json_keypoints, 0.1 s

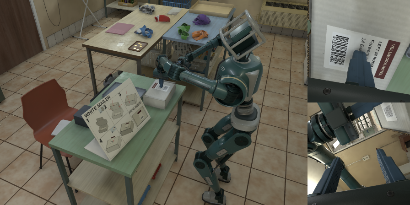R 443 -96 1029, 13 99 -4, -21 -1 -98, 60. L 524 7 946, 2 1 -100, 100 0 2, 0. Base. Camera 7 1446 1964, 29 -74 -61, -93 -37 0
{"right": {"points": [427.3, -214.8, 1033.4, 451.8, -95.6, 1067.8, 435.0, -96.4, 989.5]}, "left": {"points": [522.4, 6.1, 1066.3, 534.2, 6.9, 946.4, 514.2, 6.8, 946.1]}, "base": [0.0, 0.0, 0.000]}

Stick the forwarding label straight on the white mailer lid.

{"right": {"points": [428.2, -215.0, 1032.8, 452.8, -95.8, 1067.3, 435.9, -96.6, 989.0]}, "left": {"points": [523.3, 5.7, 1068.3, 534.3, 6.9, 948.4, 514.3, 6.8, 948.2]}, "base": [0.1, 0.0, 0.000]}
